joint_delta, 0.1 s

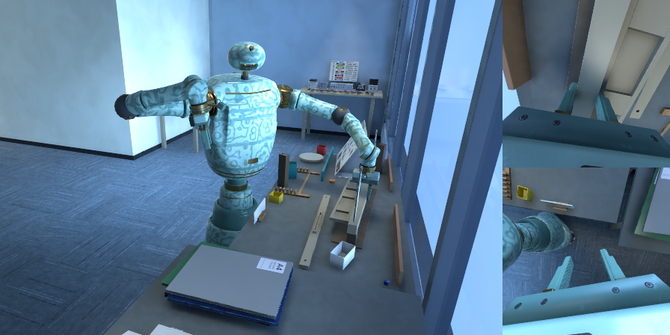R joints 44 93 -13 135 149 -115 28, 320 -340 380, 10 16 -98, 84 -55 0, 51. L joints 82 38 -99 64 110 -81 -10, 571 318 86, 0 1 -100, -87 -49 0, 34. Torso joints 319. Base. Camera 1404 -937 744, -75 56 -35, 59 81 2

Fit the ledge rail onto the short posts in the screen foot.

R499498501499500498501500 L499495498495498498502516 B500500500
